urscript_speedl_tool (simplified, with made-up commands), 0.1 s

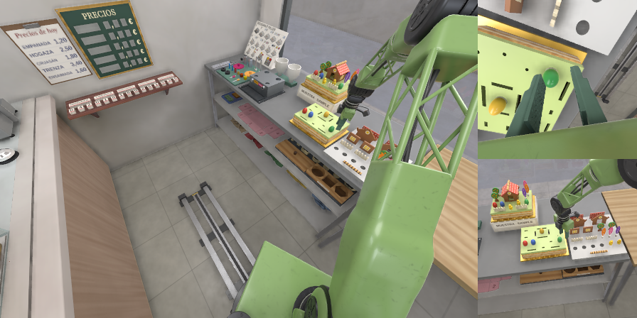R 547 658 740, 0 100 0, -36 0 -93, 36. Camera 760, 0 79 62, 100 0 0

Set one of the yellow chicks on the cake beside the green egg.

speedl(in_tool([0.141, 0.132, -0.027, -0.03, 0.01, -0.71]), a=5)
rq_move(166)
